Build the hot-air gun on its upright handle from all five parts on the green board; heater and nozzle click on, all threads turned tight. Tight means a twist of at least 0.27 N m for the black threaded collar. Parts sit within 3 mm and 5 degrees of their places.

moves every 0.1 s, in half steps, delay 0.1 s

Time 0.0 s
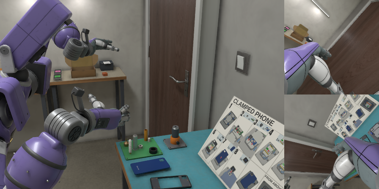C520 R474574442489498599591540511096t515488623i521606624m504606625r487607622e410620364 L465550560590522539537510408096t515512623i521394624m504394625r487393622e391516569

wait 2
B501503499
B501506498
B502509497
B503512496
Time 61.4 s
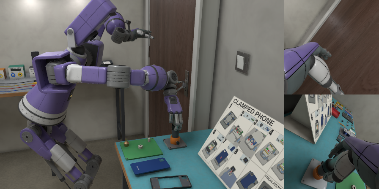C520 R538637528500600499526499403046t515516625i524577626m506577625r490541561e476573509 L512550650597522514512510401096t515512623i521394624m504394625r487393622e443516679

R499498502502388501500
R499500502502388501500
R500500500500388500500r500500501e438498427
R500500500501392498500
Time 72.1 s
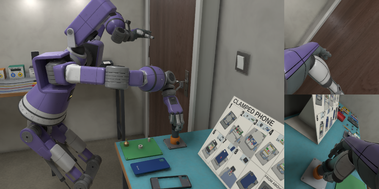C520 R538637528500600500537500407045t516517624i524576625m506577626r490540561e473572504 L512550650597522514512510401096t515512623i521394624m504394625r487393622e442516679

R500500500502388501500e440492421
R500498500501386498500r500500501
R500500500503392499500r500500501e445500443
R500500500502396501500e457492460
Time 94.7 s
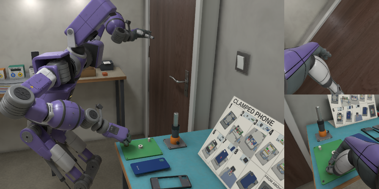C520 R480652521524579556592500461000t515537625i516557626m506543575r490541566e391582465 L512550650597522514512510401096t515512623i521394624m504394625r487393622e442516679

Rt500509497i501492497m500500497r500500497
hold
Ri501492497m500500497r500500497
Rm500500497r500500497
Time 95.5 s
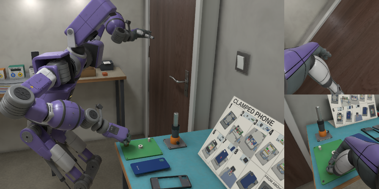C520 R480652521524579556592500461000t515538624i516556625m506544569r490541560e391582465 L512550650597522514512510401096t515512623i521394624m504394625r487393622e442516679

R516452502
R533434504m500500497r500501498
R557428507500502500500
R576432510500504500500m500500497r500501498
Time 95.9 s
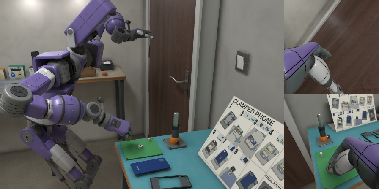C520 R484642521524579556592500461000t515538624i516556625m507544566r490542557e390581465 L512550650597522514512510401096t515512623i521394624m504394625r487393622e442516679

R588434510
R588434510500504500500
R590432511501504498500m500501499r500501500
R587432512501504498500
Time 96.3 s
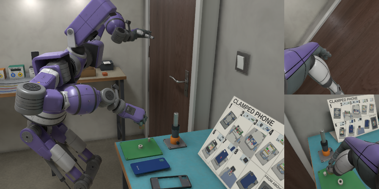C520 R501628523525579556591500459000t515538624i516556625m507544563r490543556e406578463 L512550650597522514512510401096t515512623i521394624m504394625r487393622e442516679

R588436510500504500500
R586438509500506500500
R586446509
R582460510498504499500
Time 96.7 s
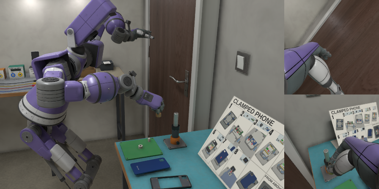C520 R520614525527579556590500456000t515538624i516556625m507545562r490543556e423573466 L512550650597522514512510401096t515512623i521394624m504394625r487393622e442516679

R574478509499504497500
R564494507501504498500
R540512502
R515522501
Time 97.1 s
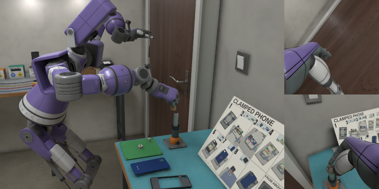C520 R536609527528579555589500454000t515538624i516556625m507545562r490543556e437570471 L512550650597522514512510401096t515512623i521394624m504394625r487393622e442516679

R502516501
hold
R500502500
hold
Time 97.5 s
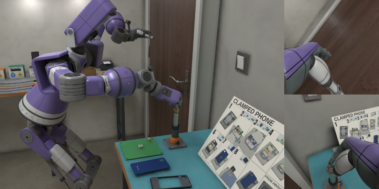C520 R538611527529579555589500454000t515538624i516556625m507545562r490543556e439571471 L512550650597522514512510401096t515512623i521394624m504394625r487393622e442516679

hold
hold
R498504499
R499508497
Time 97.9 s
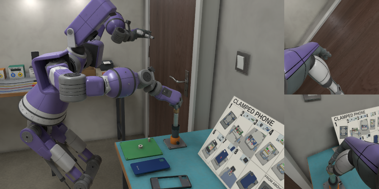C520 R538612527529579555589500454000t515538624i516556625m507545562r490543556e439571471 L512550650597522514512510401096t515512623i521394624m504394625r487393622e442516679

R499508497
R501506498
R500504500
hold
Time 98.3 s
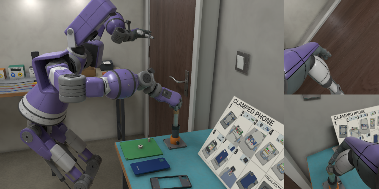C520 R538613527529579555589500454000t515538624i516556625m507545562r490543556e438572471 L512550650597522514512510401096t515512623i521394624m504394625r487393622e442516679

hold
Rt500504499i501496499
Rt500499500i500499500
Ri500501500
Rt500498500i500502500
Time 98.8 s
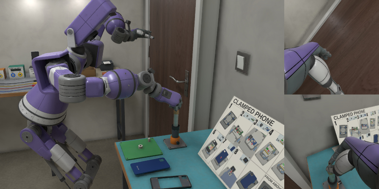C520 R538613527529579555589500454000t515537624i516557626m507545562r490543556e438572471 L512550650597522514512510401096t515512623i521394624m504394625r487393622e442516679

Rt500498500i500503500
Rt500497500i499503500
Rt500495500i499505500m500499504r500498504
Rr500497506
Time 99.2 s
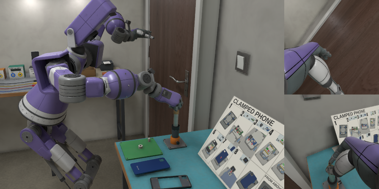C520 R538614527529579555589500454003t515534624i516560625m507545563r490543556e438572471 L512550650597522514512510401096t515512623i521394624m504394625r487393622e442516679

Rt500497500m500499508r500497507
Rt500498500m500500505r500499506
Rr500500504
Rm500500502
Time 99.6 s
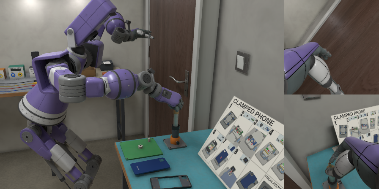C520 R538613527529579555589500454008t515531624i515564626m507544570r490540564e438572471 L512550650597522514512510401096t515512623i521394624m504394625r487393622e442516679

R500498500m499500502r500500501
Rr500500501
R500490500m500500502e502486501
R500476500497502501500m500500502e501482503
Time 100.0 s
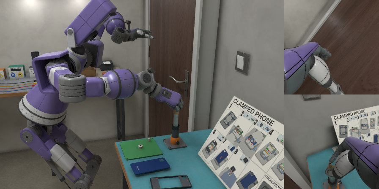C520 R538613527529579555589500454009t515530624i515564626m506544572r490540566e438572471 L512550650597522514512510401096t515512623i521394624m504394625r487393622e442516679

R502468501491506501500t500494500i500505500m500500502
R504472500482512502500i500506500
R508476497476516502500
R508482495474518501500
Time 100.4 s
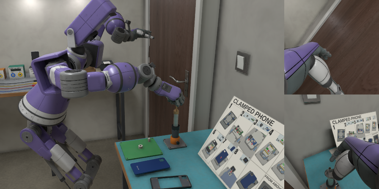C520 R538607526531583546586496449016t515525624i515568626m506544574r490540566e440568472 L512550650597522514512510401096t515512623i521394624m504394625r487393622e442516679

R508484495473520503500t500499500
R508486497471520502500
R507488498474518501500
R507490498478514500500e529476526
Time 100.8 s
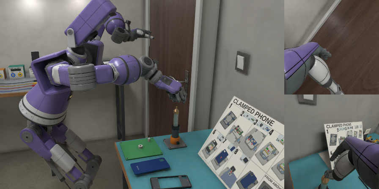C520 R540604525535591524578486439018t515524624i515569626m506544574r490540566e447564477 L512550650597522514512510401096t515512623i521394624m504394625r487393622e442516679

R505494498487510501500
R503496499
R500500500497502501500
hold
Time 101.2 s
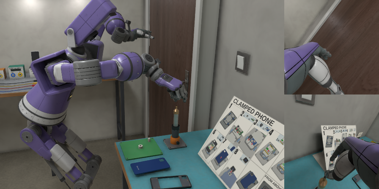C520 R541603524535592515574482435018t515524624i515570626m506544574r490540566e451560480 L512550650597522514512510401096t515512623i521394624m504394625r487393622e443516679

R500500500
Rt504502500i500503500m500500501
Rt527513498i500520500m499502517r500499507
Rt547534486i502550491m498527545r499508533
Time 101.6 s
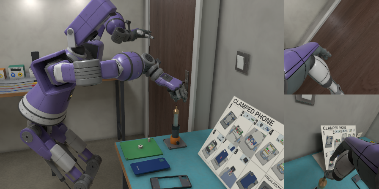C520 R541603524535593514574481435018t517525624i515571626m506543575r490540566e451560481 L512550650597522514512510401096t515512623i521394624m504394625r487393622e442516679

Rt548552469i508562478m497579545r495550553
Rt523561457i509548476m499600516r493594532
Rt497551460i509527479m500584483r494595498
Rt485531477m501540476r496559477
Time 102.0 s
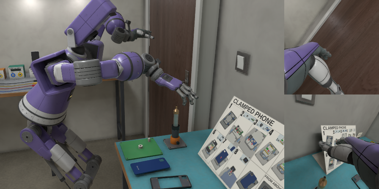C520 R541603524535593514574481436035t571583590i523635605m503629621r485607620e451560481 L512550650597522514512510401096t515512623i521394624m504394625r487393622e442516679

Rt489513491i503506494
Rt493504499m500503496r500506494
R502508501496502500500
R504522501489508500500r500501499
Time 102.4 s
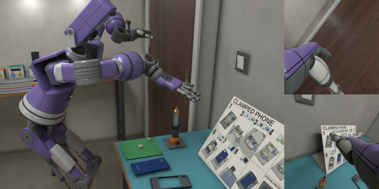C520 R541603524535593514574481435029t557604574i527644597m504650606r482644598e451560481 L512550650597522514512510401096t515512623i521394624m504394625r487393622e442516679

R508538501480514501500i500500499m500503496
R512550502473520503500
R514558503469522503500t501499500i499500500
R514562503467524502500e561516564
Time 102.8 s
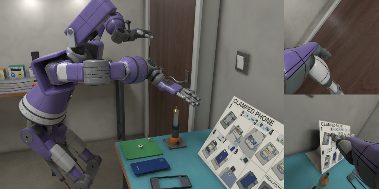C520 R543612524534594495567472431028t556604574i527644596m504650606r482645597e458562486 L512550650597522514512510401096t515512623i521394624m504394625r487393622e442516679

R513562501467524502500t499500500i500500501e558518567
R513558501468522501500t499500500e553526569
R510552502474516501500e541532556
R506544502485510501500e526530538
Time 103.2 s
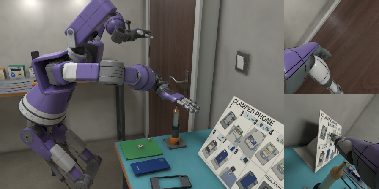C520 R545624523530590468556456429028t555604574i527644597m504650606r482645597e470566500 L512550650597522514512510401096t515512623i521394624m504394625r487393622e442516679

R503536499493506502500t501500500e515520523
R500530500497502501500
R500520500
R500520500
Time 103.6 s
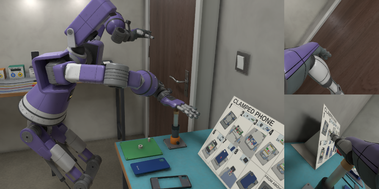C520 R546631523528588462553453430028t556604574i527644597m504650606r482645597e474571506 L512550650597522514512510401096t515512623i521394624m504394625r487393622e442516679

R500524500
R501528498
R499532497
R499538497
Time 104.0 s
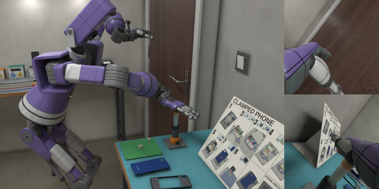C520 R546633523528588463553453429028t556604574i527644597m504650606r482645597e474572506 L512550651597522514512510401096t515512623i521394624m504394625r487393622e442516679

R499540497
hold
hold
hold
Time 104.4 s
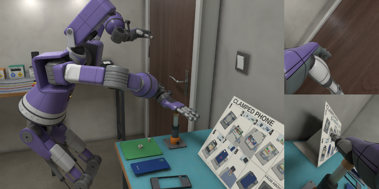C520 R546634523528589464554454429028t556604574i527644597m504650606r482645597e474573506 L512550650597522514512510401096t515512623i521394624m504394625r487393622e443516679

R500514496
R500494496
R500466496e497478497
R492440499e491460490
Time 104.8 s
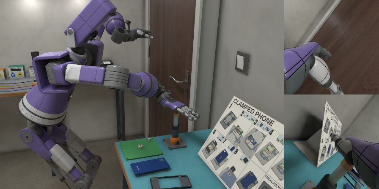C520 R546633523527589463554455429028t556604574i527644597m504650606r482645597e474573505 L512551650597522514512510401096t515512623i521394624m504394625r487393622e442516679

R455440504e484462479
R420454508e477468465
R398470508e471474463
R396482510e477474472
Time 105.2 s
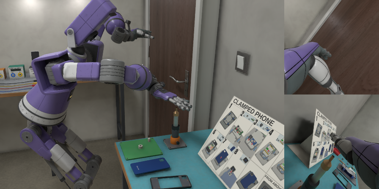C520 R534621524529588463553453430028t556604574i527644597m504650606r482645597e470565501 L512550650597522514512510401096t515512623i521394624m504394625r487393622e442516679

R407490509e482468485
R427490506e488464498
R456496503
hold
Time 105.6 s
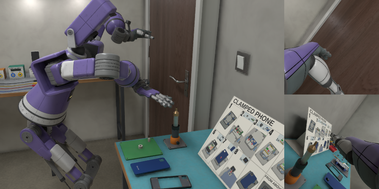C520 R517619525529588463554453430028t556604574i527644597m504650606r482645597e466559497 L512550650597522514512510401096t515512623i521394624m504394625r487393622e442516679

R498502499
hold
hold
hold
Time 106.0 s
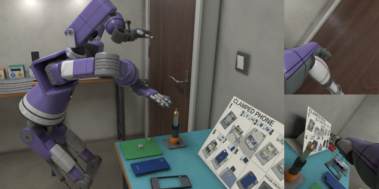C520 R516619525528588463554453430028t556604574i527644597m504650606r482645597e466558497 L512550650597522514512510401096t515512623i521394624m504394625r487393622e442516679

hold
hold
hold
hold
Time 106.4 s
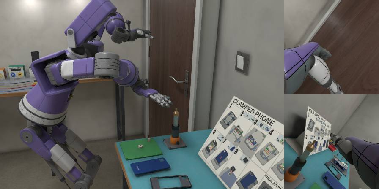C520 R516619525528588463554453430028t556604574i527644597m504650606r482645597e466558497 L512550650597522514512510401096t515512623i521394624m504394625r487393622e442516679

hold
hold
hold
hold
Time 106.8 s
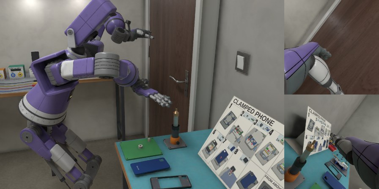C520 R516619525528588463554453430028t556604574i527644597m504650606r482645597e466558497 L512550650597522514512510401096t515512623i521394624m504394625r487393622e442516679

done
